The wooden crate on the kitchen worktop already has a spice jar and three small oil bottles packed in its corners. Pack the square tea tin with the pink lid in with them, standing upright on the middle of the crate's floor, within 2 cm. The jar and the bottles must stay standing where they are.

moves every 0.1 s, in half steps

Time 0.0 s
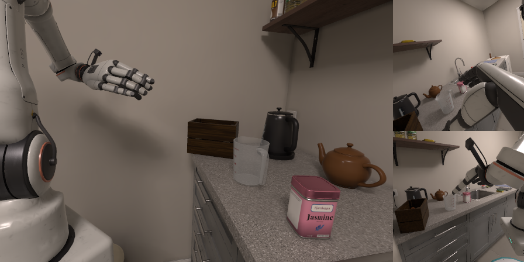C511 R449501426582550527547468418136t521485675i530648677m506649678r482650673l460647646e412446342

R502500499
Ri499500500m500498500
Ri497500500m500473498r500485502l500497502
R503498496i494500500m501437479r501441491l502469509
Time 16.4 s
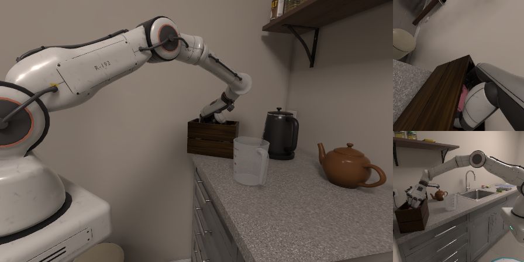C511 R520552490516590541407500537044t521521677i521610678m509564589r486561580l469559572e472469384

hold
hold
hold
R499498498t501516498i502483498
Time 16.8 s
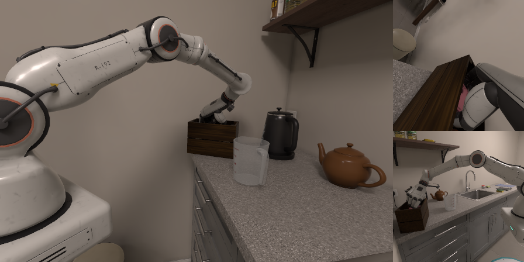C511 R520552490516590540407500537044t522521677i521610678m509564589r486561580l469559572e472469384

Rt500505500i500495500
Rt500499500i500501500
Rt500499500i500501500
Rt500499500i500501500r501500500l499500500
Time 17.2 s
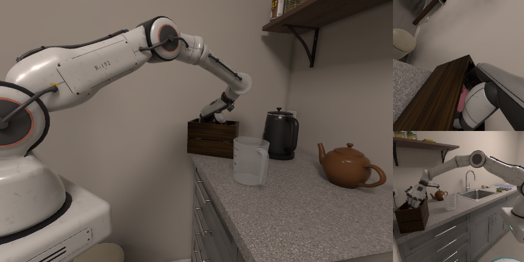C511 R521552490517590540407500537048t522519677i521612678m509564589r486561580l469559572e472469384

Rt500498500i500502500
Rt500495500i500506500m500499503r500499502l500499502
Rt499492500i500508500m500499508r499496505l502498505
Rt499492500m500498510r499497509l502496506
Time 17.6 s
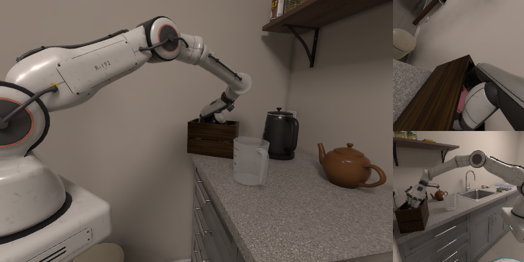C511 R520552490517590540407500537058t521512677i521619678m509562595r486558584l469557576e472469384

Rt500497500m500499510r499500506l501498507
R499496498t500499500i500503500m500500507r500500504
R499490498t500499500i500503500m500501505r500500503l500501504
R499476498r500500503l501500503
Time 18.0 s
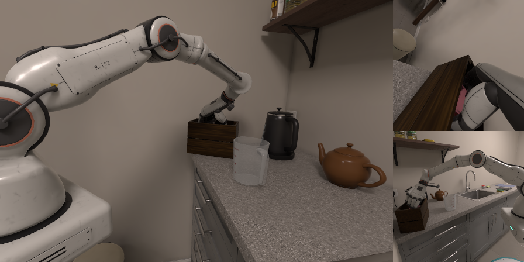C511 R521551490517590540407500537062t521509677i521623678m509562605r486558590l469556583e471469384

R498456496m500500501r500500503
R498434496l501500501
R498414496r500499502
R494404494t500497500i500504500l500500501
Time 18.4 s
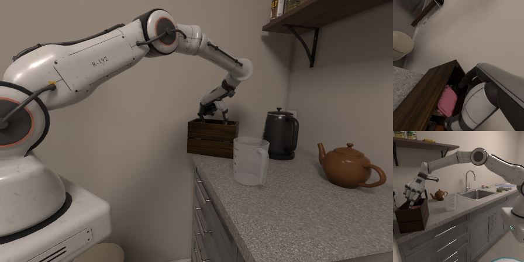C511 R520535490517590541407501537063t521509677i521624678m509562605r486557593l470556584e470465382

R482406480t500491500i500510500
R468426465
R458446457
R462470459
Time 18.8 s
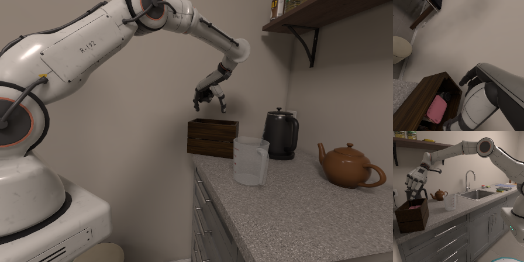C511 R513521483517590541407501537076t521500677i521633678m509562605r486557594l469555585e464454376

R477488474
hold
hold
hold
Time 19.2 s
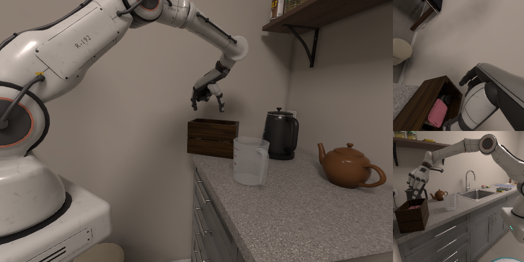C511 R512520481517590541407501537077t521500677i521633678m509562605r486557594l469555585e461450373

hold
hold
hold
hold
